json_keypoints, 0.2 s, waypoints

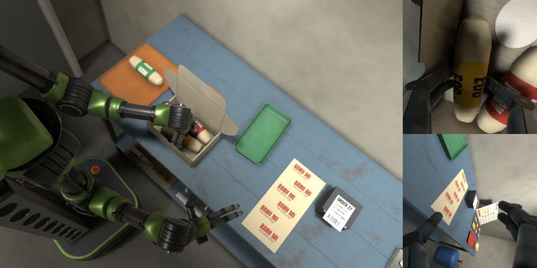R 373 -574 1041, 89 -31 -34, 33 -11 94, 100, tips 0 -59 146, 12 58 146, -12 58 146. L 484 -225 886, -17 -6 -98, 93 33 -19, 51, tips 0 34 145, 12 -34 147, -12 -35 147. Base. Camera 140 -578 2071, 32 24 -92, 74 -67 8
{"right": {"points": [266.1, -537.3, 1082.0, 353.2, -567.4, 984.6, 392.1, -580.7, 1096.8], "thumb": [0.0, -58.8, 145.5], "index": [11.5, 57.9, 146.5], "middle": [-11.5, 57.9, 146.5]}, "left": {"points": [504.8, -217.5, 1003.9, 516.9, -213.5, 879.4, 450.8, -236.9, 892.7], "thumb": [0.0, 33.9, 145.3], "index": [11.5, -34.5, 147.0], "middle": [-11.5, -34.7, 146.9]}, "base": [0.0, 0.0, 0.000]}

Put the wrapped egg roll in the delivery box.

{"right": {"points": [266.6, -537.3, 1081.8, 353.5, -567.4, 984.1, 392.7, -580.7, 1096.8], "thumb": [0.0, -59.6, 145.4], "index": [11.5, 58.0, 146.4], "middle": [-11.5, 58.0, 146.4]}, "left": {"points": [506.0, -217.0, 1002.0, 519.7, -212.5, 877.1, 449.9, -237.2, 891.3], "thumb": [0.0, 35.8, 145.2], "index": [11.5, -35.7, 147.0], "middle": [-11.5, -35.9, 146.9]}}
